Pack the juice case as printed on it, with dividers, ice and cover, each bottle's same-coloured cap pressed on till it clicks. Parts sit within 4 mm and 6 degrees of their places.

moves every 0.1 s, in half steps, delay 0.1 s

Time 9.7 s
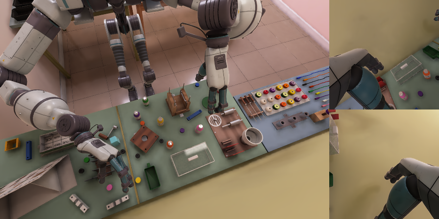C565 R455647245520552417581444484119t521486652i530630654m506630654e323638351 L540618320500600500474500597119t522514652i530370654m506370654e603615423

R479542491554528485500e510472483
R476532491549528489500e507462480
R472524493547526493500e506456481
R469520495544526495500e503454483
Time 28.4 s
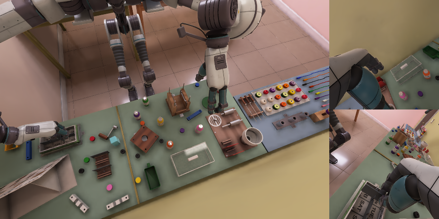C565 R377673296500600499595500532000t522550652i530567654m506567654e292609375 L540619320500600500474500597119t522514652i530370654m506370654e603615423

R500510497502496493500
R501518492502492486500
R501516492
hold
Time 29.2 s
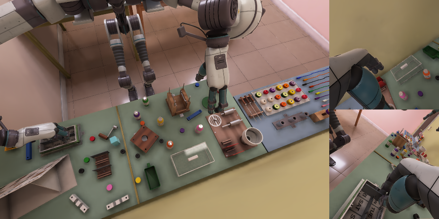C565 R377675295507600500593494535000t522550652i530567654m506567654e293611374 L540618320500600500474500597119t522514652i530370654m506370654e603615423

R500504500
R500508500502498499500
R500512500
R500514500
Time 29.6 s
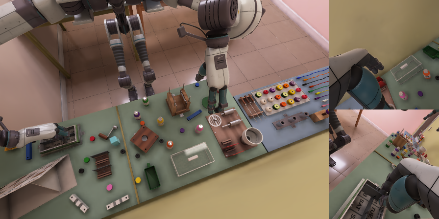C565 R377677295507600500593493536000t522550652i530567654m506567654e293611374 L540618320500600500474500597119t522514652i530370654m506370654e603615423

hold
hold
hold
R500512500t502521492i500486494m500493496
R500522500t502523491i500485494m500492496
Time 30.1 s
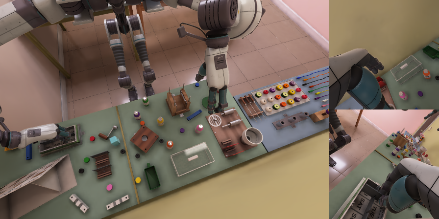C565 R377678295507600501593493536000t522550652i530567654m506567654e293612374 L540618320500600500474500597119t522514652i530370654m506370654e603615423

R500524500
R500518500
R500512500
R500510500t502517494i499489496m501494498
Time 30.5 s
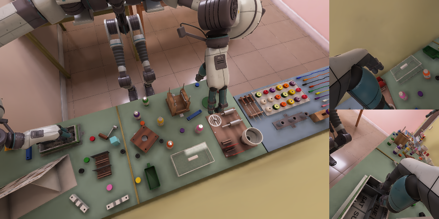C565 R377682295508600501593493536000t522550652i531567654m506566654e293613373 L540618320500600500474500597119t522514652i530370654m506370654e603615423

Rt501506498i499496498m500498499
Rt500499500i500501500m500501500
hold
Ri501501500m500501500
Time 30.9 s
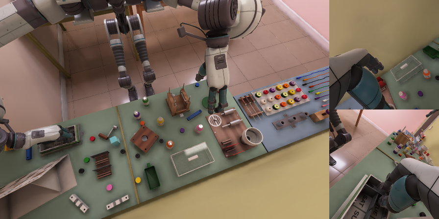C565 R378683295508600500593493536000t522549653i530568654m506567654e293613373 L540619320500600500474500597119t522514652i530370654m506370654e603615423

Rt500500499i500501500m500502500
Rt500498500i500504500m500504501
Rt500494500i500507500m500508501
Rt500493500i500508500m500509501
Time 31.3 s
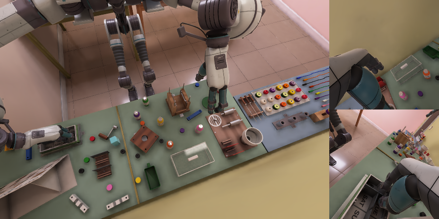C565 R378683295508600500593493536001t522547652i531569654m506568653e293613373 L540618320500600500474500597119t522514652i530370654m506370654e603615423

R500500500t500496501i499508501m500509501
Ri499506501
R500494500i499505501
R502472499500502500500e497486502
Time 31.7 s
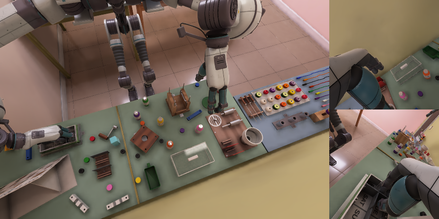C565 R377683295507600501593493536015t522541653i530577654m506577654e293613373 L540618320500600500474500597119t522514652i530370654m506370654e603615423

R505446496500506500500i500501501e495480504
R516430488501516502500i500497500m500498500e495476504
R529432479502528503500i500496500m500497500
R536448471502536503500i500496500m500497500
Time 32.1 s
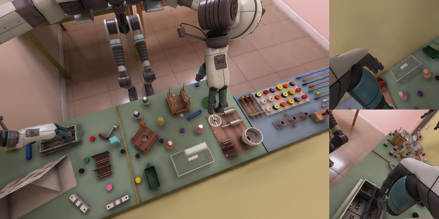C565 R379674294507600500595493531016t522542654i529579655m506578654e293610374 L540618320500600500474500597119t522514652i530370654m506370654e603615423

R538466470501538502500m500498500
R536478471501538502500
R536484471501538502500
R539488472501538502500
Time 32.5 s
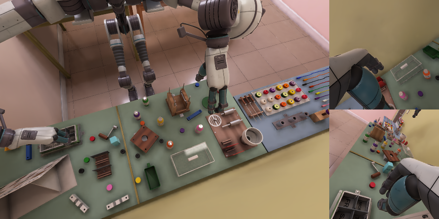C565 R386665287505600501600495504013t522542654i529575655m506575654e294608372 L540619320500600500474500597119t522514652i530370654m506370654e603615423

R538492470500538500500
R538494470500538500500
R538496470501538502500
R539500472500538503500e513492483
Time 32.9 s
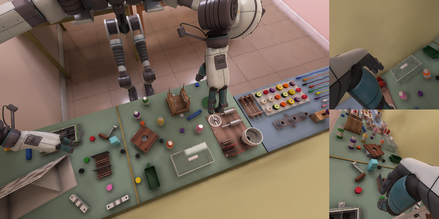C565 R395663281504600501597496476013t522541654i529575655m506575654e295607370 L540618320500600500474500597119t522514652i530370654m506370654e603615423

R539502472500540503500e513488483
R538500470498540501500
R536502471498538501500
R536506471500538503500
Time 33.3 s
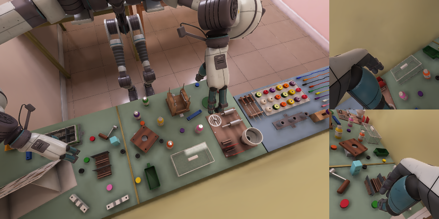C565 R403662275503600501586498449013t522541654i529575655m506575654e299606366 L540618320500600500474500597119t522514652i530370654m506370654e603615423

R539508472500538503500
R540508470500538503500
R538510470500538503500
R536514471498540504500e536496464
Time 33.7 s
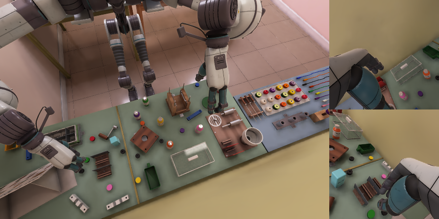C565 R411663268501600501568500427013t522541654i529575655m506575654e304606359 L540618320500600500474500597119t522514652i530370654m506370654e603615423

R538518470498540504500
R538524470497538502500
R534536472498536501500
R526546481500528503500
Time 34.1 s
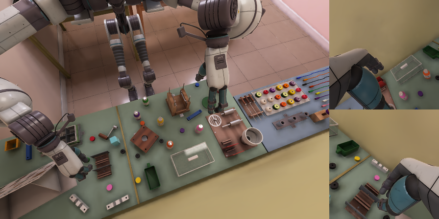C565 R419666262500600500545500411013t522541654i529575655m506575654e313606351 L540618320500600500474500597119t522514652i530370654m506370654e603615423

R518548487500518503500
R507532492
R500512497498502501500
R498500501
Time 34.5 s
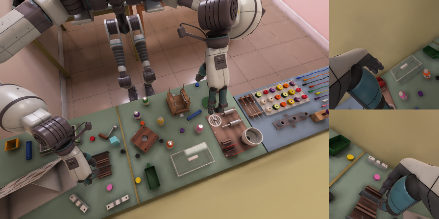C565 R423675259499600501531501405013t522541654i529575655m506575654e319610347 L540619320500600500474500597119t522514652i530370654m506370654e603615423

hold
R500502500
R500514497
R500526500
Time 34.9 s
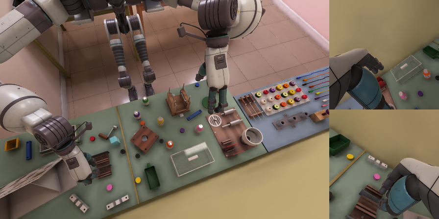C565 R423675259499600500531500405013t522541654i529575655m506575654e318610347 L540618320500600500474500597119t522514652i530370654m506370654e603615423

R500534500e502504499
R500532500t500503500i500497500m500498500e502504499
R500520500t500506500i500493500m500495500
R501510502
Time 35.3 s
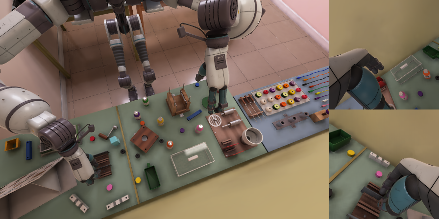C565 R423681259499600500531500405012t522542654i529574655m506575654e319612347 L540619320500600500474500597119t522514652i530370654m506370654e603615423

Rt500506500i500493500m500495500
R500502500t500506499i500495499m500495500
Rt500501499i500498499m500495500
Rt500504498i500495498m500500499
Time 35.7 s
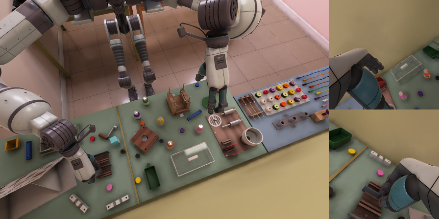C565 R423682259499600500531500405000t522548654i529568656m506569655e319612347 L540618320500600500474500597119t522514652i530370654m506370654e603615423

Rt501510496i500491497m500499498
R500496500t501517495i500488496m500497498
R500470503t501518494i500487495m500496498
R496444505499496498500
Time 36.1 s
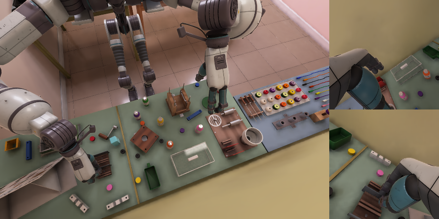C565 R423682259499600500531500405000t522549653i530567655m506568654e319612347 L540619320500600500474500597119t522514652i530370654m506370654e603615423

R487426517499486498500i499486495m500496498
R475428531500474500500
R468444541500466500500e454472539
R463466544500464500500e452478543
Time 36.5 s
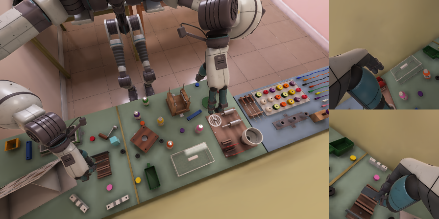C565 R420669262499600499541499409000t522549653i530566655m506568654e314608350 L540619320500600500474500597119t522514652i530370654m506370654e603615423

R463482544502462499500
R464494546503462500500
R463496544503462500500
R460500544503462500500
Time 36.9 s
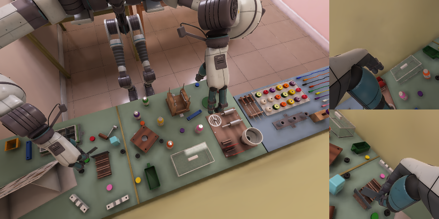C565 R413664272499600498564499423000t521549653i530566655m505568654e304605360 L540619320500600500474500597119t522514652i530370654m506370654e603615423

R461502541502462499500
R458502538502462499500
R455500533502462499500
R455502530503462500500
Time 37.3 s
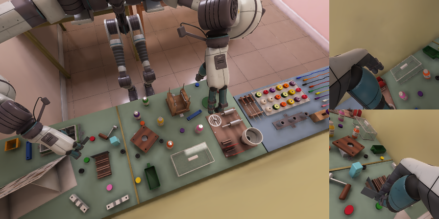C565 R404664281499600498583500444000t521549653i530566655m505568654e297605368 L540618320500600500474500597119t522514652i530370654m506370654e603615423

R453502527503462500500e484494522
R449502522503462500500
R447500519502462499500
R446502517502460499500
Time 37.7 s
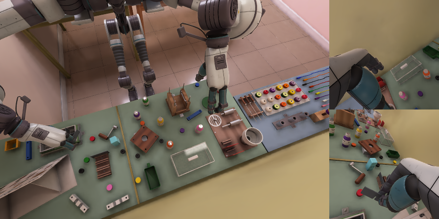C565 R394664287499600499595500468000t521549653i530566655m505568654e292604374 L540619320500600500474500597119t522514652i530370654m506370654e603615423

R443502514503460500500
R444502511503462500500
R442506508501462502500t502516495m501495498
R440510509501462502500
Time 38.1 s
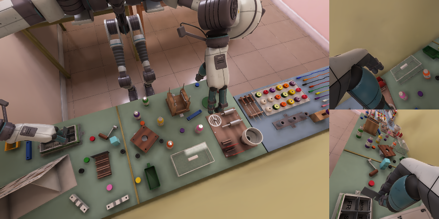C565 R383664290500600499600500497000t521549653i530566655m505568654e290605377 L540618320500600500474500597119t522514652i530370654m506370654e603615423

R443520510501462502500
R445528510501464502500
R458538506501474502500e504502495
R472542503503484500500
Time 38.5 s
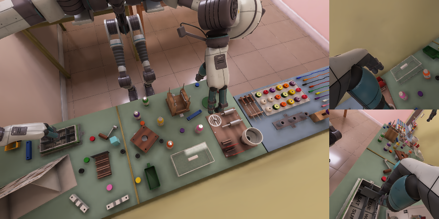C565 R371667292500600498597500524000t522549653i530566655m506568654e290607377 L540618320500600500474500597119t522514652i530370654m506370654e603615423

R488530501501492502500
hold
R500500500
hold
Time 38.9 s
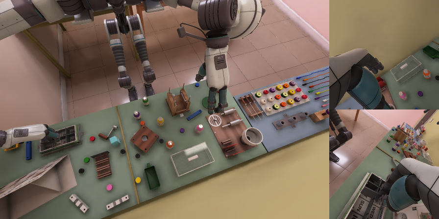C565 R367673293500600499595500531000t522549653i530566655m506568654e291607377 L540619320500600500474500597119t522514652i530370654m506370654e603615423

hold
R500504497503502498500
R502508496506504495500
R501510494508506494500
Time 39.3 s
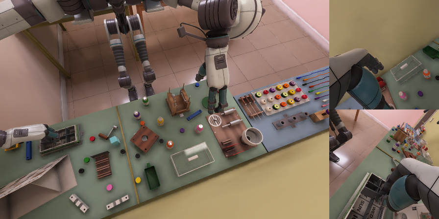C565 R367673293500600500595500531000t522549653i530566655m506568654e291607376 L540618320500600500474500597119t522514652i530370654m506370654e603615423

R501510494508506494500
Rt503516494
R499502498502502499500
hold
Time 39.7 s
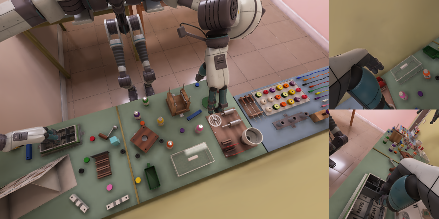C565 R368675292504600505596495527000t522549653i530566655m506569654e292608375 L540618320500600500474500597119t522514652i530370654m506370654e603615423

hold
R500504500500498500500
R500508500
R500512500
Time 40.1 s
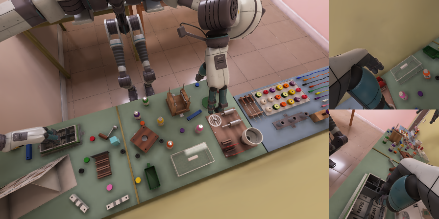C565 R368675292504600505596494527000t522549653i530566655m506569654e292608375 L540618320500600500474500597119t522514652i530370654m506370654e603615423

R500516500
R498516501
hold
hold
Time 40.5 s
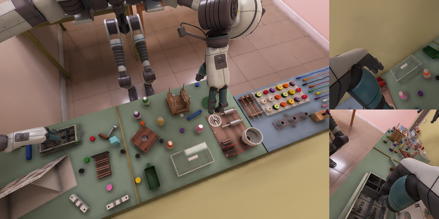C565 R368677292504600505596495528000t522550653i530566655m506569655e292609375 L540619320500600500474500597119t522514652i530370654m506370654e603615423

hold
hold
Rm500494497
R500492500
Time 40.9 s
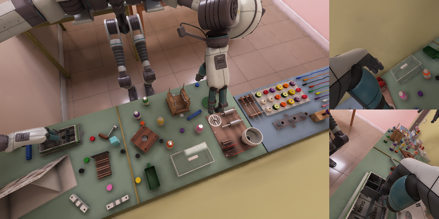C565 R368677292504600505596494528000t522550653i530566655m506569655e292609375 L540618320500600500474500597119t522514652i530370654m506370654e603615423

R500476500
R500470503
R498480507
R498494507
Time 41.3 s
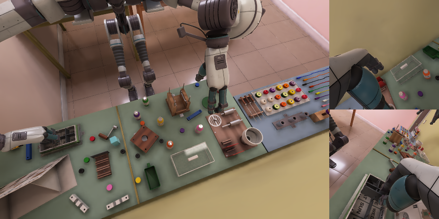C565 R368673292504600505596494528000t522550653i530566655m506569654e292608375 L540618320500600500474500597119t522514652i530370654m506370654e603615423

R500500503
hold
hold
R500508497492502499500
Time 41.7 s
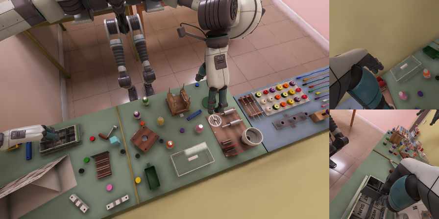C565 R367673293504600505596494528000t522550653i530566655m506569654e291608376 L540618320500600500474500597119t522514652i530370654m506370654e603615423

R501516494486504498500
R499512496489502498500
R499504498
hold
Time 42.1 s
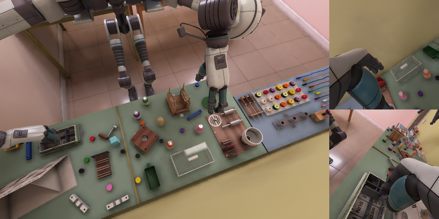C565 R367675292505600498596495527000t522550653i530566655m506569654e290608378 L540618320500600500474500597119t522514652i530370654m506370654e603615423

hold
R500502500
R498506501502500499500
R500510500
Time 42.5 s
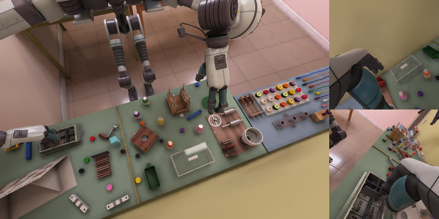C565 R367675292505600498596495527000t522550653i530566655m506569654e290608378 L540618320500600500474500597119t522514652i530370654m506370654e603615423

R500512500
R500508500
hold
Rt504515495m500493497
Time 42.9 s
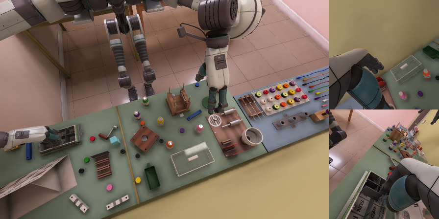C565 R367677292506600499596495527000t522550653i530566655m506569654e290609378 L540619320500600500474500597119t522514652i530370654m506370654e603615423

hold
hold
R500490500
R500482500
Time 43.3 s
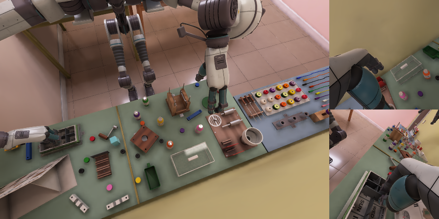C565 R367677292506600499596495527000t522549653i530566655m506568654e290609378 L540618320500600500474500597119t522514652i530370654m506370654e603615423

R501484504
R499492508
hold
hold
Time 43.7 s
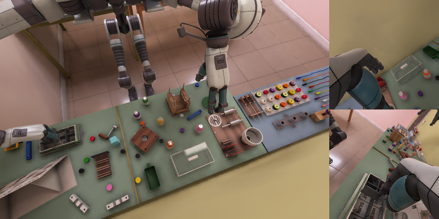C565 R367674293506600499596495527000t522549653i530566655m506568654e289608379 L540618320500600500474500597119t522514652i530370654m506370654e603615423

hold
hold
R499504496498500494500
R498508494493500488500
hold
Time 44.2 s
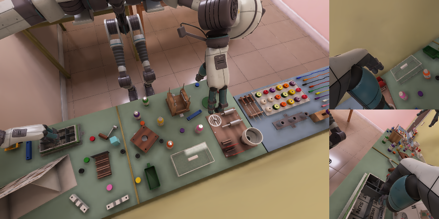C565 R367675292509600497596492527000t522549653i530566655m506568654e289608380 L540619320500600500474500597119t522514652i530370654m506370654e603615423

R499502498498500497500
hold
hold
R500504500
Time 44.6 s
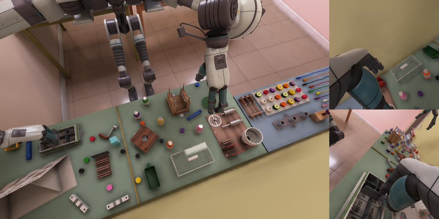C565 R367675292511599496596490527000t522549653i530566655m506568654e288609381 L540618320500600500474500597119t522514652i530370654m506370654e603615423

R500506500500500503500
R500510500
R500510500
R500508500e500496500
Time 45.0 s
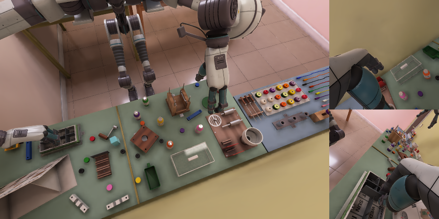C565 R367677292510599495596491527000t522549653i530566655m506568654e288609380 L540618320500600500474500597119t522514652i530370654m506370654e603615423

Re500494500
hold
hold
R500512500t503518493i499484493m501494496
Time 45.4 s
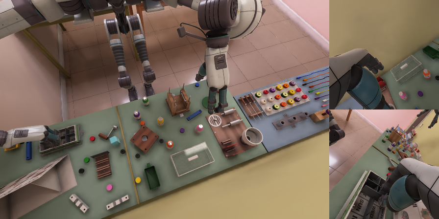C565 R367677292510599495596491527000t522549653i530566655m506568654e288608380 L540618320500600500474500597119t522514652i530370654m506370654e603614423

R500524500502500499500t504523491i499481492m501492496
R500528500t504524490i499480491m501492496
R499530498
R498532501t501525490i496482492m500494497
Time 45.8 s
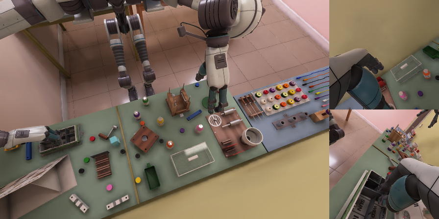C565 R368679292511599495596490527000t524549653i534565655m506567653e289609380 L540618321500600500474500597119t522514652i530370654m506370654e603614423

R497534502t499520493i494486494m500495498
R497532502t500507498i498496498m500498499
R499526498t502499500i503500500m501500500
hold
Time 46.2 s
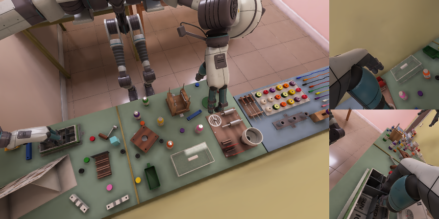C565 R367682292511599496596491527000t523549653i532566655m506567653e289609380 L540618320500600500474500597119t522514652i530370654m506370654e603615423

Rt501500500i501501500m500502501
Rt501500500i501501500
Rt500498500i502503500m499505501
Rt499494500i501509500m499509501
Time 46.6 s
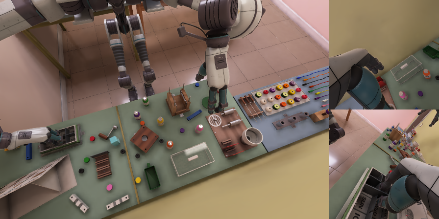C565 R367682292511599495596491527000t525546654i533567655m507568653e289610380 L540618320500600500474500597119t522514652i530370654m506370654e603614423

Rt498493500i500513500m499511502
Rt498496499i497512499m499512502
Ri497511500m499510502
Rt498501500
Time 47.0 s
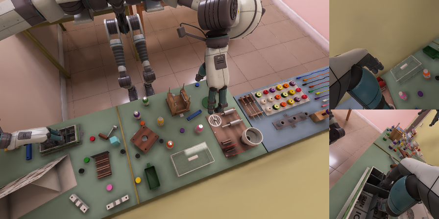C565 R367682292511599496596491527015t523540653i532576653m506577653e289610380 L540618320500600500474500597119t522514652i530370654m506370654e603614423

Ri497504501m500505502
R499500498i498501501m500502502
R498498497498500501500i498499501
R501488502488498501500i501495501m500499501
